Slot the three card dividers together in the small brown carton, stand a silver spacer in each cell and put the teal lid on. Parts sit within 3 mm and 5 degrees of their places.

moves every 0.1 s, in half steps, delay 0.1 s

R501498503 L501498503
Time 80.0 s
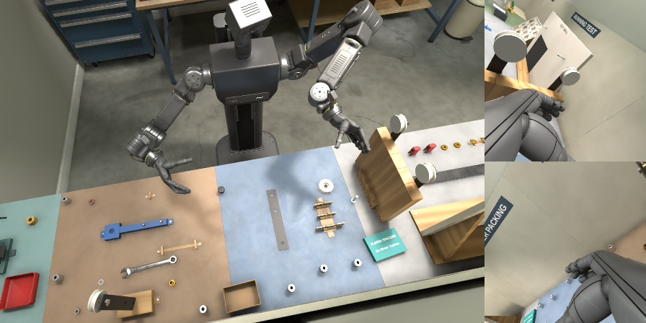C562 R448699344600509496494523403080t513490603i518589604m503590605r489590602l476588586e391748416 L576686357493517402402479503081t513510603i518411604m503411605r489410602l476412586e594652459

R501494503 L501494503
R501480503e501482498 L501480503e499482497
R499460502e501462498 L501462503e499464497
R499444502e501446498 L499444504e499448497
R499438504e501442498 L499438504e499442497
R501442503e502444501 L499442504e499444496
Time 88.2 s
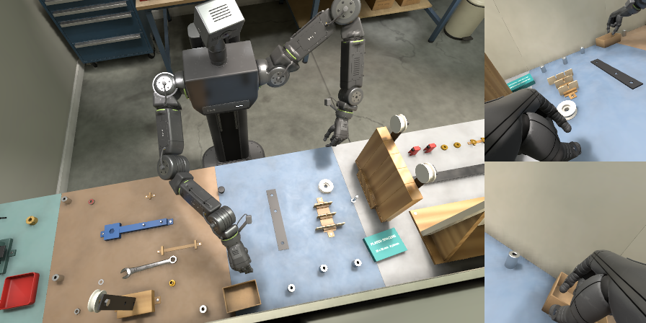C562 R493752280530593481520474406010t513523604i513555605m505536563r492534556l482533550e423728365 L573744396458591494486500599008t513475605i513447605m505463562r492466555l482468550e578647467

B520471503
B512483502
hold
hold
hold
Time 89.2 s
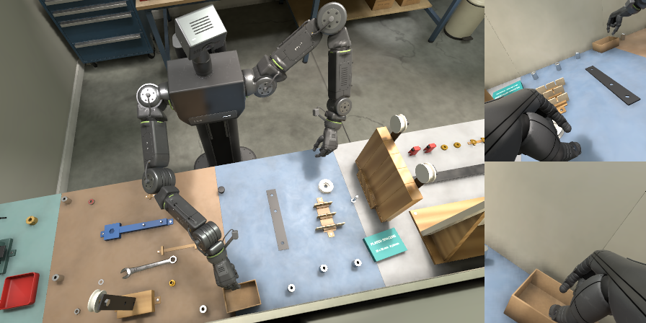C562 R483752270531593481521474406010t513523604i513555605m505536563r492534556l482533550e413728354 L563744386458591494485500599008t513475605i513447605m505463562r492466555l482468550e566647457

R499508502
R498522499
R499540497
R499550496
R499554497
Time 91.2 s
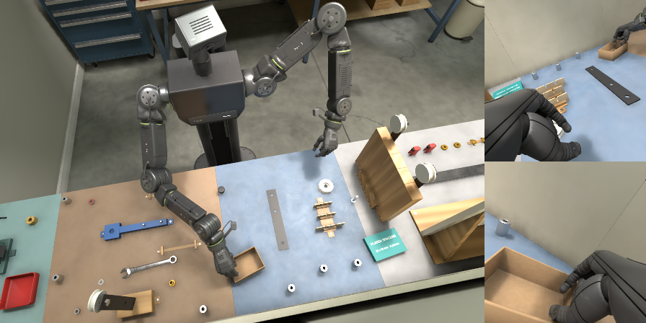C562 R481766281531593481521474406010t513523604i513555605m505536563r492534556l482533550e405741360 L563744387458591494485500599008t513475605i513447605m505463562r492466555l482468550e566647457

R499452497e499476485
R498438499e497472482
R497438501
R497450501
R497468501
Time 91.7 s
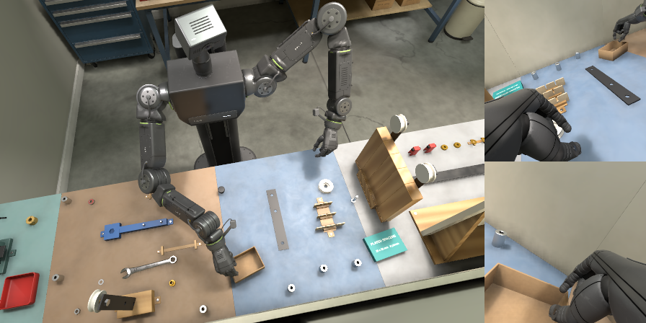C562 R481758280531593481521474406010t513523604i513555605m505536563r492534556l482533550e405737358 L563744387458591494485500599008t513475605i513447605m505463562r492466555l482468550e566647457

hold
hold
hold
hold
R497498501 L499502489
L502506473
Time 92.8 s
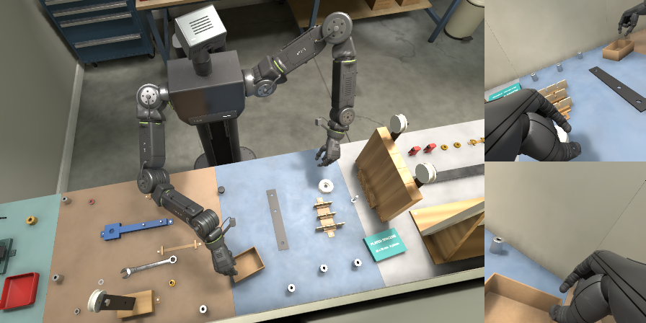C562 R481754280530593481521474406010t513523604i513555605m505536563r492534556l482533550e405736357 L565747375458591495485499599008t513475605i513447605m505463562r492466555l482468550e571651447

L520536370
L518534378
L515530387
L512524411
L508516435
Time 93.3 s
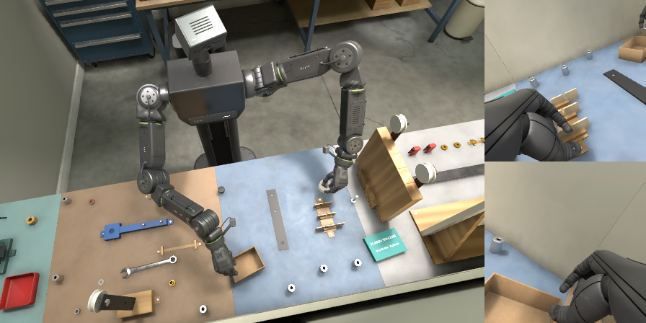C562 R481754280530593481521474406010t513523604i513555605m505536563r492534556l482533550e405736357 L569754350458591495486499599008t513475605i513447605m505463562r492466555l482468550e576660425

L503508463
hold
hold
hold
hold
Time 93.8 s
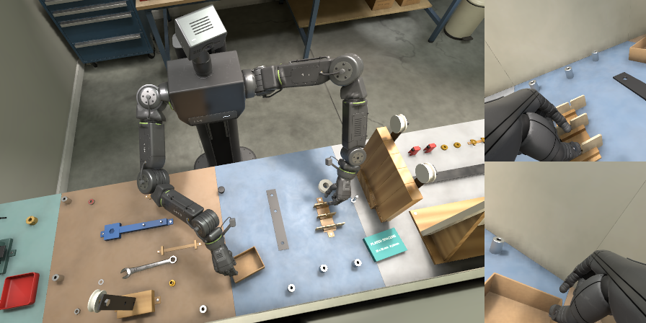C562 R481754280531593481521474406010t513523604i513555605m505536563r492534556l482533550e405736357 L571757341458591494485500599008t513475605i513447605m505463562r492466555l482468550e576664418

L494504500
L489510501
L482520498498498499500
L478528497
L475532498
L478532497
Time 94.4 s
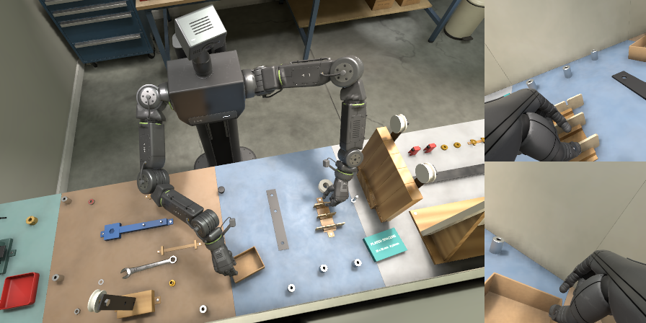C562 R481754280531593481521474406010t513523604i513555605m505536563r492534556l482533550e405736357 L569760341458591493484500599008t513475605i513447605m505463562r492466555l482468550e577667418

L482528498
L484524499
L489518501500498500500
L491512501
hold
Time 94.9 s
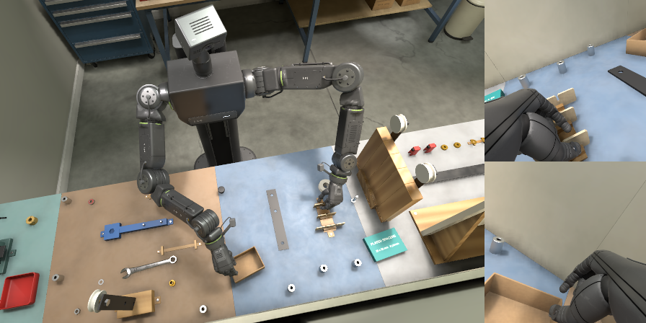C562 R481754280531593481521474406010t513523604i513555605m505536563r492534556l482533550e405736357 L565766340458591493484500599008t513475605i513447605m505463562r492466555l482468550e579673418

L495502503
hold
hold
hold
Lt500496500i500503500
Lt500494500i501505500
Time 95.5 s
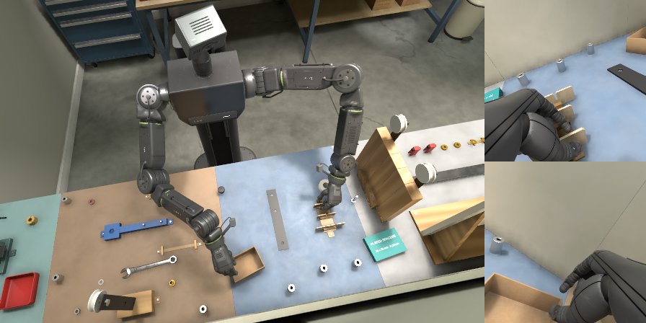C562 R481754280531593481521474406010t513523604i513555605m505536563r492534556l482533550e405736357 L565767340458591493483500599008t513475605i513447605m505463562r492466555l482468550e580674418

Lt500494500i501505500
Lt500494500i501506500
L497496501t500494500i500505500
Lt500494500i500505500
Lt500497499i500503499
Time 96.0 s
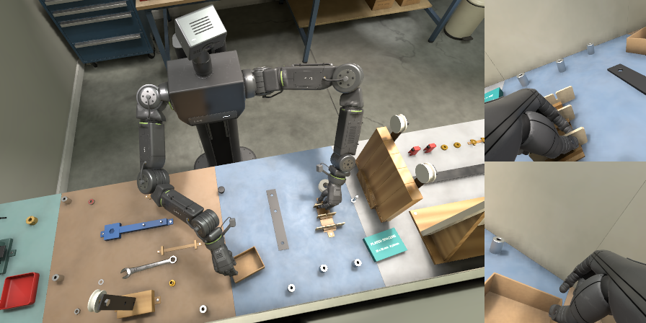C562 R481754280531593481521474406010t513523604i513555605m505536563r492534556l482533550e405736357 L565767340458591493483500599000t513467605i513453606m505463562r492466555l482468550e580674418

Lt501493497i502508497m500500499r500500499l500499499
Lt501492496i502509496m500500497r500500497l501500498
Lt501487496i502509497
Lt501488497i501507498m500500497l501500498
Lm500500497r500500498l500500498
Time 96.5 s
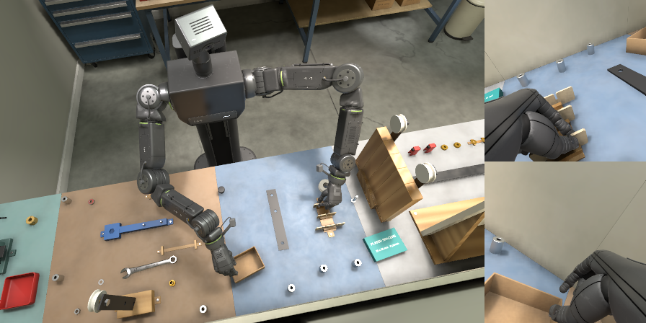C562 R481754280531593481521474406010t513523604i513555605m505536563r492534556l482533550e405736357 L565766340458591493483500599000t513468605i515457605m505463559r492467553l482467548e580673418

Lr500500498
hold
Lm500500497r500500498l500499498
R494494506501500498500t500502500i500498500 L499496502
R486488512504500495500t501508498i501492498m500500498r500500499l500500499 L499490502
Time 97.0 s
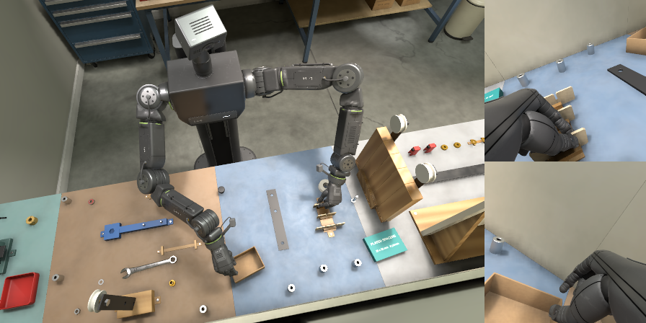C562 R481754280531593481521474406010t513523604i513555605m505536563r492534556l482533550e405736357 L565766340458591493483500599000t513467605i515456606m505463556r492467550l482467546e580673418

R471478526510498488500t500503499i500498499m500500499r500499500l500499500 L499474502
R452464544517496480500t500509498i501492498m500500498r500500498l500500499 L497452503t501489496m500499500r500499499l500499499
R433452558522494471500t499497501i499504501m500500501r500500501l500500501 L499430504497498501500
R421440571525494466500 L502418507494496505500
R412436579529494463500r500500501 L510420514492490512500
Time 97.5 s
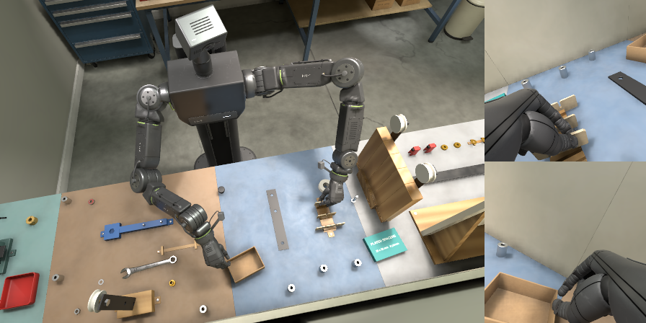C562 R474748287541590490520480404001t513529603i513550604m505536561r492534555l482533550e397737359 L565759340458590492483501598000t513466605i515456606m505462554r492466549l482465544e578668418

R411432583531492462500 L521434521488484519500r500499499
R410432585531492462500 L528454526483478526500
R410432585531490462500e402496544 L533470529480474531500
R410432585531492462500 L529480528476474534500
R410432585532492460500 L521484526475474538500
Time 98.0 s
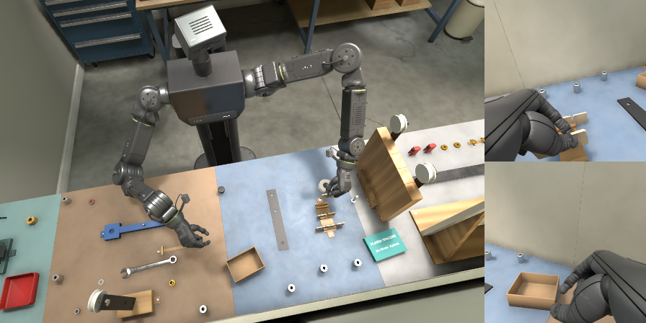C562 R457734304564577509521494402007t512525604i513553605m505537562r492534556l482533550e377739367 L570748344447581477469507595000t513466605i515456606m505462555r492465548l482465544e579665431

R413434581531492462500 L509488518475476538500
R417438576531492464500 L497492510475478540500
R431448564524492470500 L488494505475480540500
R446460550520494477500 L481494500475480540500
R466474533513496485500 L477494499476482541500
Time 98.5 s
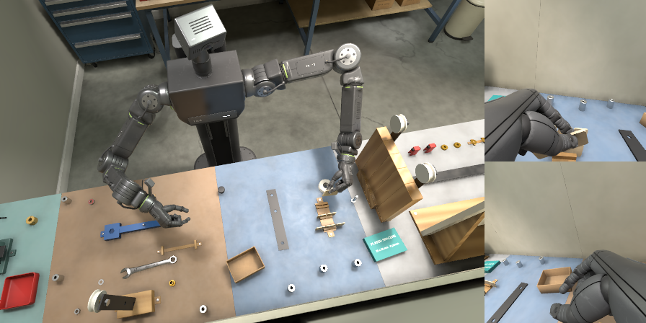C562 R442722319579556525526507404007t512525604i513553605m505537562r492534556l482533550e360738378 L571745346433559454452512587000t513466605i515456606m505462555r492465548l482465544e585680446

R481486519 L476496497476482541500t503489497
R491494508504498495500 L472496495476482543500
L464494488476482543500
L447490481478486543500
L428486471480488544500
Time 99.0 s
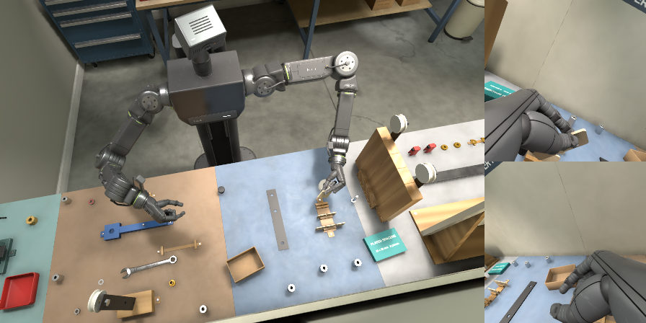C562 R439719322581550529528511404007t512525604i513553605m505537562r492534556l482533550e357738381 L565743344427529438438510578000t513466605i515456606m505462555r492465548l482465544e587692450

L410484461481492546500
L399480453480494548500
L392480451482496549500
L387480451483498547500
L380480453487500542500
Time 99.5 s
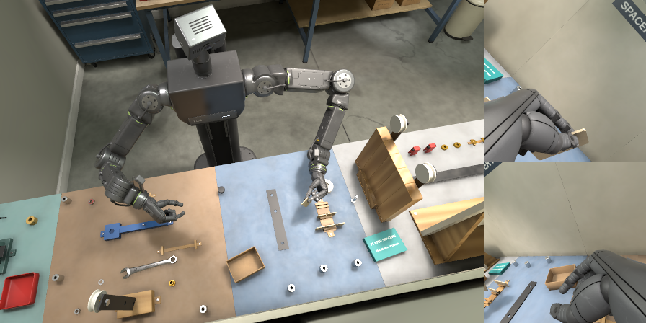C562 R439719322582550529528511404007t512525604i513553605m505537562r492534556l482533550e357738381 L547739335426496433433499574000t513466605i515456606m505462555r492465548l482465544e587709445

L372482459488504536500
L367484464492508531500
L360484470496514526500
L355484473497516522500
L353486474498518520500
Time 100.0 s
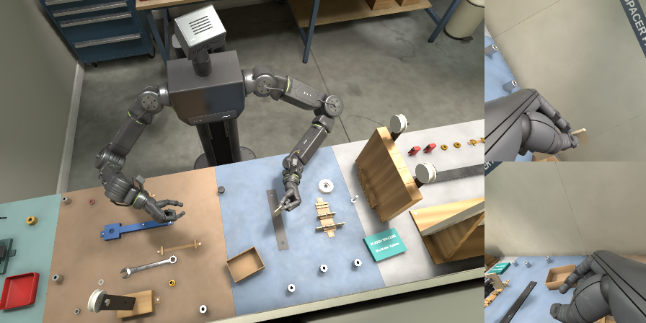C562 R439719322581550529528511404007t512525604i513553605m505537562r492534556l482533550e357738381 L521735327427474437438488577000t513466605i515456606m505462555r492465548l482465544e579731433

L352486476498518518500
L354484478499520516500
L353482487500520513500
L354478496501522509500
L357474509501524503500
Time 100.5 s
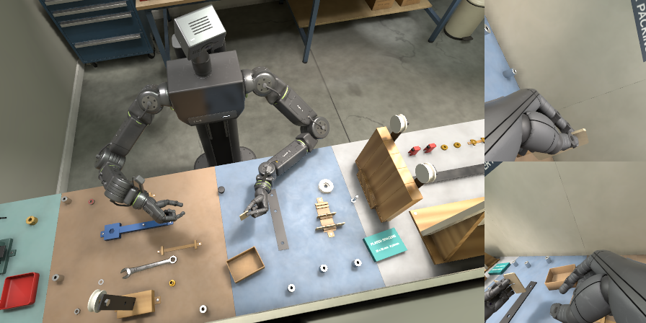C562 R439719322582550529528511404007t512525604i513553605m505537562r492534556l482533550e357738381 L491732322424464447450481584000t513466605i515456606m505462555r492465548l482465544e566746418

L358470518501524496500e453494418
L364470526502524494500e463468406
L372470526502524492500e469446400
L394476523502520492500e472444409
L421482519502516494500e476452429
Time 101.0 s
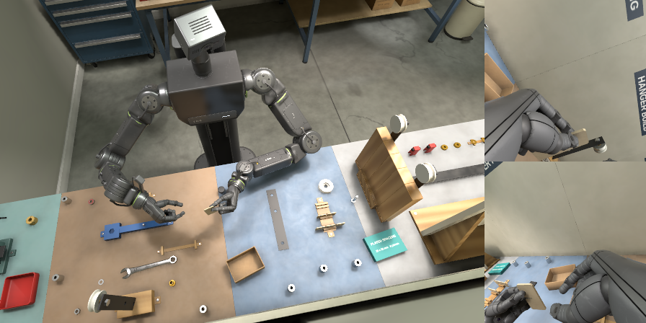C562 R438719322582550529528511404007t512525604i513553605m505537562r492534556l482533550e357738381 L462726326415465459464481591000t513466605i515456606m505462555r492465548l482465544e556745400

L450488513501510496500e485468455
Le493480477
hold
hold
L501498503
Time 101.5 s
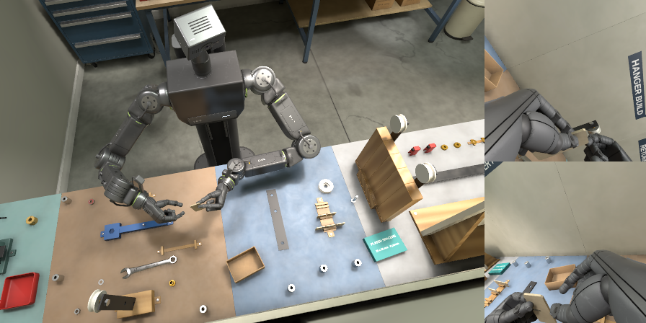C562 R438719322582550529528510404007t512525604i513553605m505537562r492534556l482533550e357738381 L454724328413468464468481593000t513466605i515456606m505462555r492465548l482465544e553738391

Lt503488496
hold
hold
R503498503 L503498503
L505498504
hold
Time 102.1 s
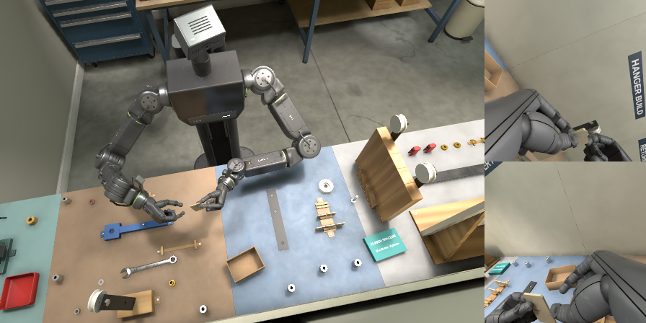C562 R438719322582550529528511404007t512525604i513553605m505537562r492534556l482533550e357738381 L454724328413468464468481593000t513466605i515456606m505462555r492465548l482465544e553738391

hold
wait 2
R509504505498498499500
R518510508496496499500
R530516512494494498500
R537520514494494498500
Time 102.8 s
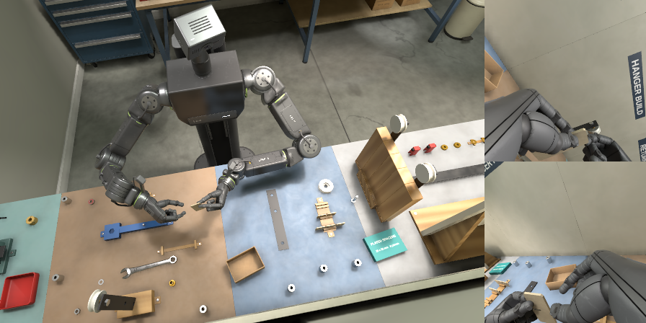C562 R440720323581550530529510405007t512525604i513553605m505537562r492534556l482533550e358738381 L454724328413468464468481593000t513466605i515456606m505462555r492465548l482465544e553738391

R537520516
R533518515
R525514512
R518510508
R511506506
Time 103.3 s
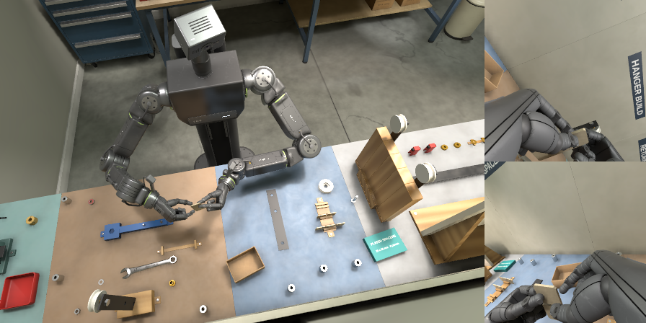C562 R446724325581550530531507405007t512525604i513553605m505537562r492534556l482533550e360742381 L454724328413468464468481593000t513466605i515456606m505462555r492465548l482465544e553738391

hold
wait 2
Rt500503500i500498500
R501498503t500505500i500496500
hold
Rt500504500i500496500
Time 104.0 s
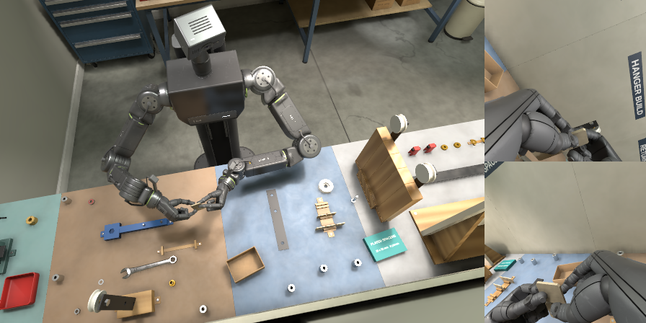C562 R447725325581550530531507405004t512527604i513552605m505537562r492534556l482533550e361742381 L454724328413468464468481593000t513466605i515456606m505462555r492465548l482465544e553738391

Rt500504500i500496500
Rt500504500i500496500
Rt500504500i500496500
Rt500504500i500495500
Rt501500500i500497500
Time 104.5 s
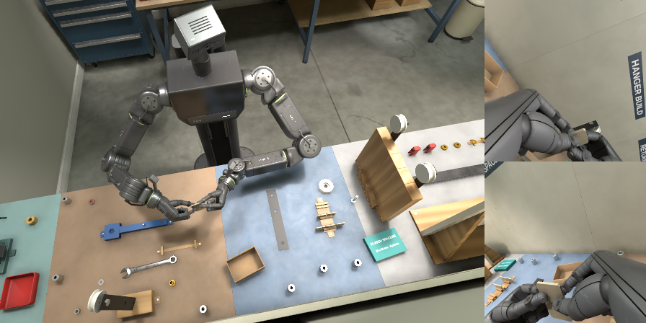C562 R447725325581550530531507405000t512533605i513547606m505537562r492534556l482533550e361742381 L454724328413468464468481593000t513466605i515455606m505462555r492465548l482465544e553738391

Rt501505498i501495498m500500499r500500499l500500499
Rt501508497i501493497m500500497r500500497l500500498
Ri501495497l501500498
Rt501512497i501493498m500500497l501500498
Rt501511497m500500497r500500498l501500498
